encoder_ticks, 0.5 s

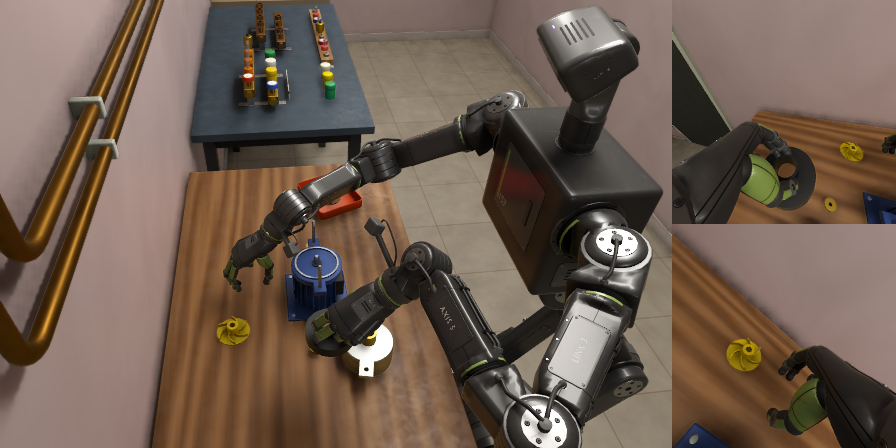R joints 54 22 -57 76 -149 68 -140, 622 -115 851, 0 0 -100, 100 9 0, 50, tips 15 15 124, 24 79 125, 6 79 125, -10 40 66, -22 39 60. L joints 76 51 -79 132 38 -88 123, 471 138 1003, 28 -41 -87, -82 -57 0, 31, tips 15 -23 124, 23 -68 125, 6 -70 125, -10 -43 56, -22 -42 51. Torso joints 431. Base. Camera 552 734 1772, -11 -74 -66, -99 13 2
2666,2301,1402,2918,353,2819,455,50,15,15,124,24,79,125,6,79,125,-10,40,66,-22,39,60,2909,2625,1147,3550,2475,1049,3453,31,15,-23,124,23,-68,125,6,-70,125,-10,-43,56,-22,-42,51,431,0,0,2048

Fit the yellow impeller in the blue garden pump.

2811,2134,1233,2629,469,2678,430,50,15,14,124,24,80,125,6,79,125,-11,40,66,-21,39,60,2909,2626,1148,3551,2476,1048,3453,16,17,-48,116,22,-55,122,6,-57,120,-10,-43,56,-21,-41,51,431,0,0,2048
